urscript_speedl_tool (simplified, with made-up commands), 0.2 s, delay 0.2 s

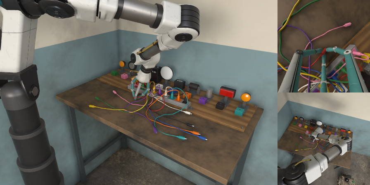R -22 594 1098, -26 93 26, 29 -18 94, 12, tips 0 -11 199, 13 8 199, -9 5 199. Base. Camera 608, -1 46 89, 100 1 0

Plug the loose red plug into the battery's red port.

speedl(in_tool([0.019, 0.012, -0.087, 0.00, 0.00, 0.00]), a=5)
rq_move(255)
set_thumb([0.000, 0.000, 0.000])
set_index([0.000, 0.000, 0.000])
set_middle([0.000, 0.000, 0.000])
set_base([0.000, 0.000, 0.00])
